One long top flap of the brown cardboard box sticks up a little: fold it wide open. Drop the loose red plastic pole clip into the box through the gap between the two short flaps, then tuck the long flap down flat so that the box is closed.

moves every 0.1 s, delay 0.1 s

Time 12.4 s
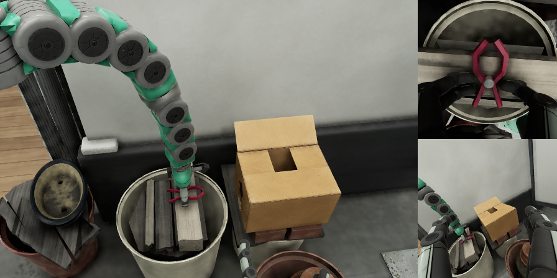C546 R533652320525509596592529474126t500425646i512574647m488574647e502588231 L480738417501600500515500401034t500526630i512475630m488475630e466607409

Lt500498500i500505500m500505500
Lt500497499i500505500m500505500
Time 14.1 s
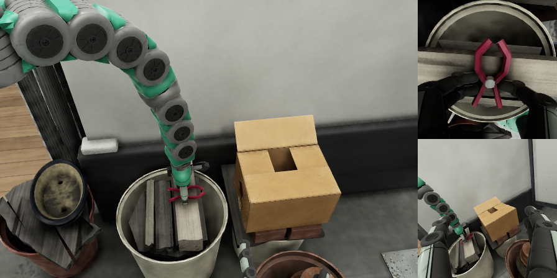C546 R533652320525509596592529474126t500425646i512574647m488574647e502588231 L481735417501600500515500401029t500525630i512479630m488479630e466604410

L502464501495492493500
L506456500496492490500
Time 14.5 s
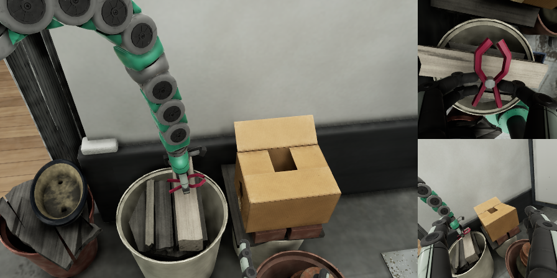C546 R533652320525509596592529474126t500425646i512574647m488574647e502588231 L482720417512599497525494403029t500525630i512479630m488479630e459590418

L520454503501495485500
L528459504503497484500
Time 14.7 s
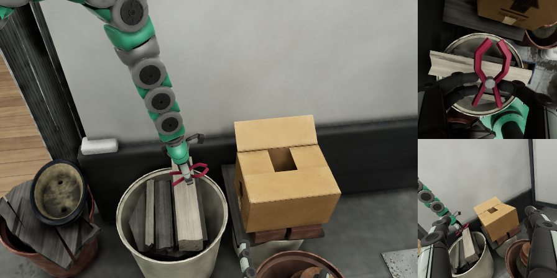C546 R533652319525509596592529474126t500425646i512574647m488574647e502588231 L485709417522597497529491405029t500525630i512479630m488479630e455580421

R500500500 L533464504504498483500
L538471505504499483500
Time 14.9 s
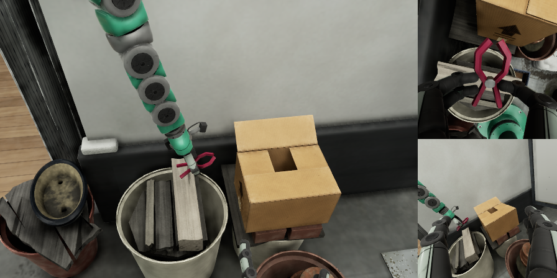C546 R533652319525509596592529474126t500425646i512574647m488574647e502588231 L494698418537593501530490405029t500525630i512479630m488479630e453571420

L540478505505499483500
L544485506506500483500
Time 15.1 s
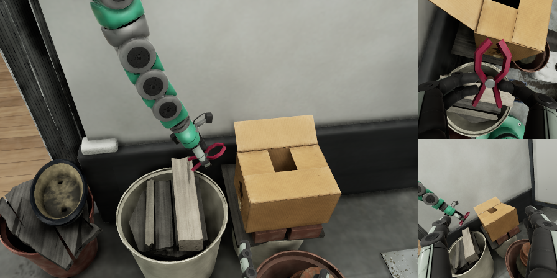C546 R533652319525509596592529474126t500425646i512574647m488574647e502588231 L500693419545589504530489405029t500525630i512479630m488479630e452570420

L545490506506501483500
L546495506505501482500
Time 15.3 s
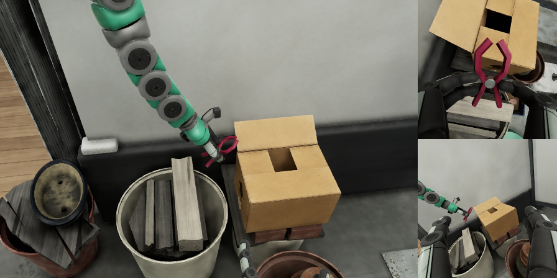C546 R533652319525509596592529473126t500425646i512574647m488574647e502588231 L513688421558581508528490405029t500525630i512479630m488479630e454573418

L548499507506502482500
L548502507506503483500
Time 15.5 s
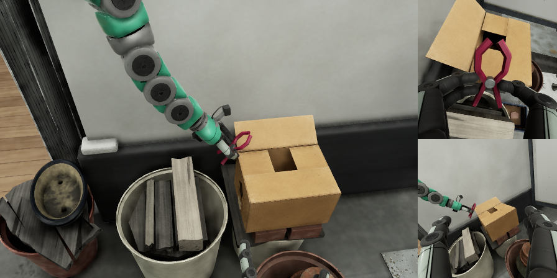C546 R533652319525509596592529473126t500425646i512574647m488574647e502588231 L523687423568572511526490404029t500525630i512479630m488479630e456579417

L548504507507503483500
L548508507508504483500
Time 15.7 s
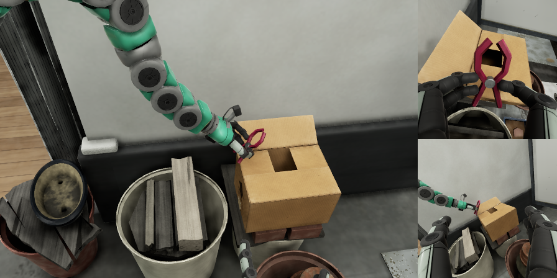C546 R533652319525509596592529473126t500425646i512574647m488574647e502588231 L532687424575565511523491403029t500525630i512479630m488479630e458582416

L547509506508505484500
L542509505508504486500
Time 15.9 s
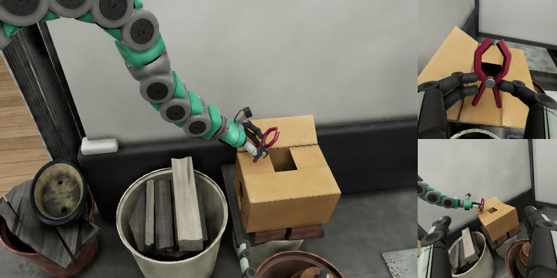C546 R533652319525509596592529473126t500425646i512574647m488574647e502587231 L543688425582555512519493402029t500525630i512479630m488479630e463590413

L533508504507503490500
L519505501505502494500
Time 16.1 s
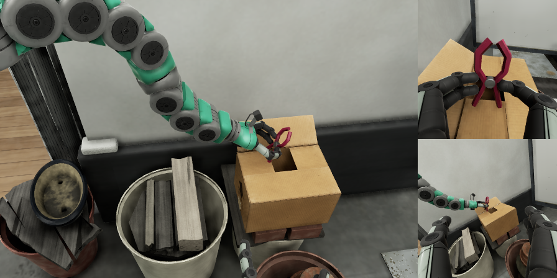C546 R533652319525509596592529473126t500425646i512574647m488574647e502587231 L552690427588546512515497401029t500525630i512479630m488479630e467599411

hold
hold
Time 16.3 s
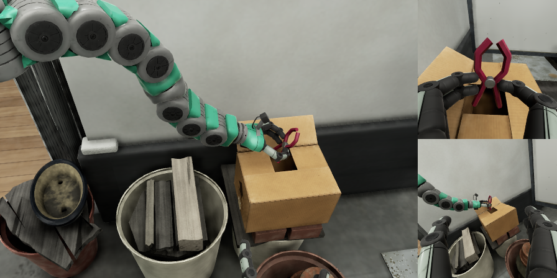C546 R533652319525509596592529473126t500425646i512574647m488574647e502588231 L557690427590542512513500401029t500525630i512479630m488479630e469604409

hold
hold
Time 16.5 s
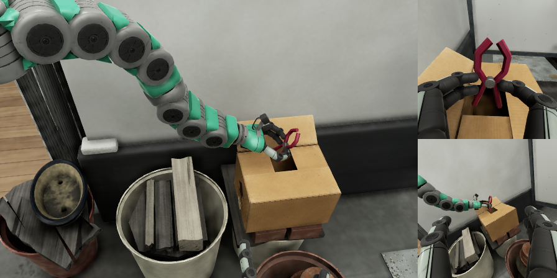C546 R533652319525509596592529473126t500425646i512574647m488574647e502588231 L557690427590541513514500401029t500525630i512479630m488479630e469605409

hold
L499510500
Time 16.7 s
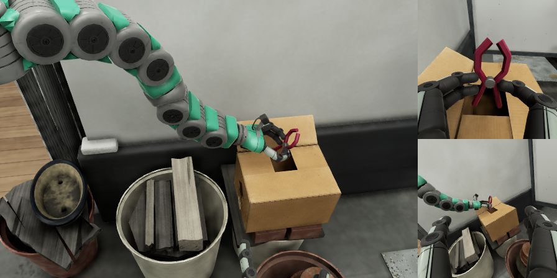C546 R533652319525509596592529474126t500425646i512574647m488574647e502588231 L557691427590541513514501401029t500525630i512479630m488479630e469605409

L499520501
L498523501499500499500
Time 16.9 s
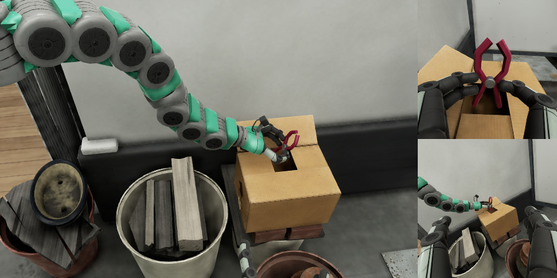C546 R533652319525509596592529473126t500425646i512574647m488574647e502588231 L557694427590541513514501401029t500525630i512479630m488479630e469606409

L498521500
L499514500
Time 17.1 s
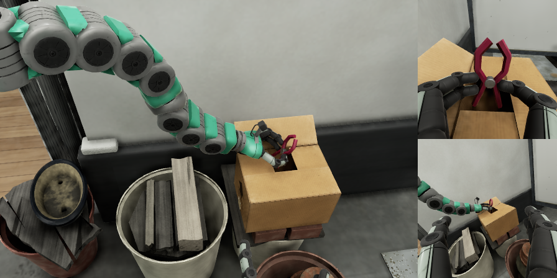C546 R533652319525509596592529473126t500425646i512574647m488574647e502588231 L557699428591541512514500401029t500525630i512479630m488479630e469612409

hold
hold
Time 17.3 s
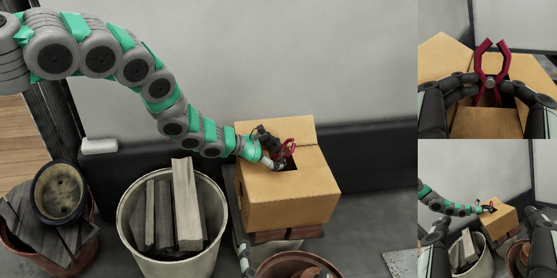C546 R533652319525509596592529473126t500425646i512574647m488574647e502588231 L556701428591540512514500401029t500525630i512479630m488479630e469615408

hold
L500499499
hold
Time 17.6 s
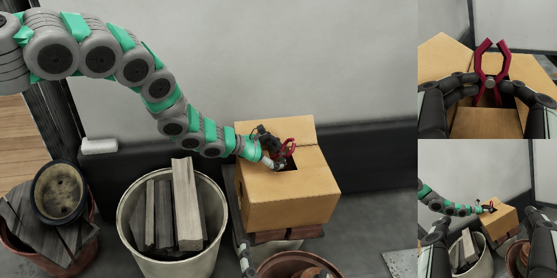C546 R533652319525509596592529474126t500425646i512574647m488574647e502588231 L556701427591540512514500401029t500525630i512479630m488479630e469615408

Lt500498499i500502499m500502499
Lt500500501i500501500m500501500
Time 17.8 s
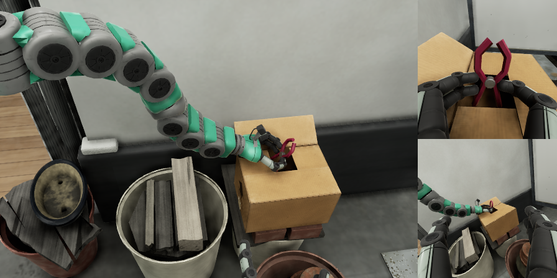C546 R533652319525509596592529474126t500425646i512574647m488574647e502588231 L556701427591540512514500401029t500525630i512479630m488479630e469615408

Lt500501500i500499500m500499500
Lt500502500i500498500m500498500
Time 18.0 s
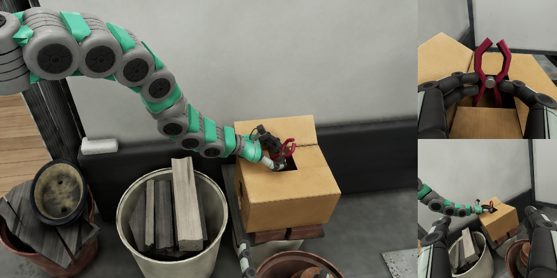C546 R533652319525509596592529474126t500425646i512574647m488574647e502588231 L556701427591540512514500401030t500525630i512479630m488479630e469615408

Lt500502499i500497500m500497500
Lt500503499i500496500m500497500
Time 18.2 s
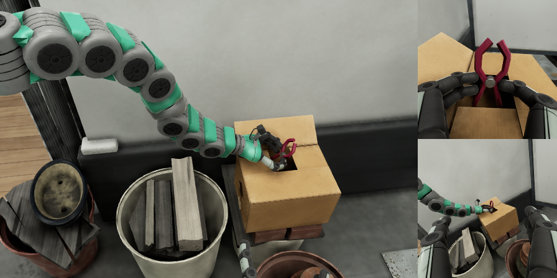C546 R533652319525509596592529473126t500425646i512574647m488574647e502588231 L556701427591540512514500401031t500526630i512478630m488478630e469615408

Lt500507500i500491500m500491500
Lt500508503i500490503m500490503
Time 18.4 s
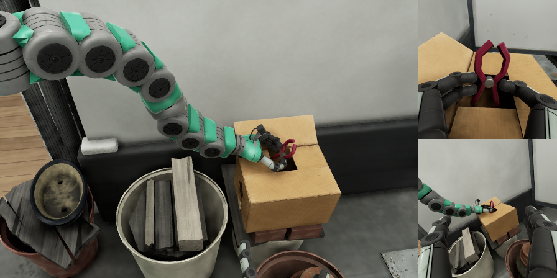C546 R533652319525509596592529473126t500425646i512574647m488574647e502588231 L556701427591540512514500401035t500528630i512476630m488476630e469615408

hold
Lt500503502
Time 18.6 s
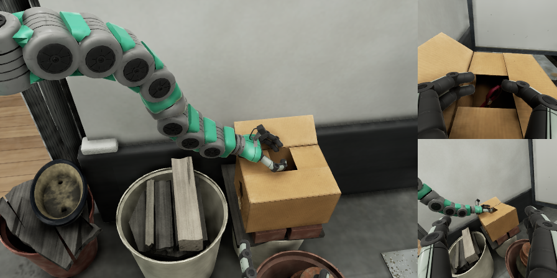C546 R533652319525509596592529474126t500425646i512574647m488574647e502588231 L556701427591540512514500401045t500532630i512470631m488471631e469615408

hold
hold
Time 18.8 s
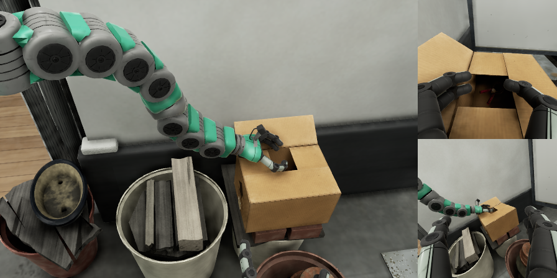C546 R533652319525509596592529474126t500425646i512574647m488574647e502588231 L556701427591540512514500401052t500535632i512467633m488467633e469615408

hold
hold
L487492501495496501500
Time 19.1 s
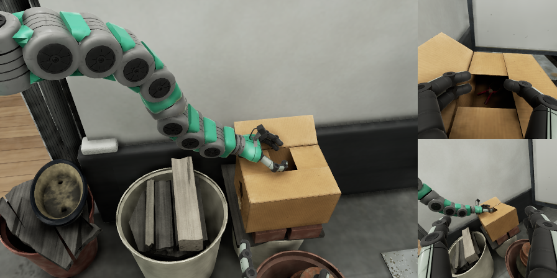C546 R533652319525509596592529474126t500425646i512574647m488574647e502588231 L556701427591540512514500401052t500535632i512466633m488467633e469615408

L472485502489493502500
L464483503486492502500
